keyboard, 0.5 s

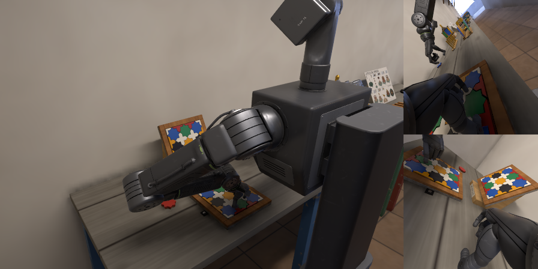R 268 627 1128, 0 100 -1, -99 0 -11, 31, tips 13 9 92, 13 70 92, 6 36 62, -8 34 56, -18 33 50. L 147 665 835, 1 100 1, -56 2 -83, 33, tips 12 -8 92, 13 -70 92, 6 -37 53, -9 -35 47, -18 -35 43. Base. Camera 695, 0 41 91, 100 0 0

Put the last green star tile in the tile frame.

R> x1 L> a58 r45 w1 q3 middle 0 1 9 ring 0 2 8 little 0 2 6
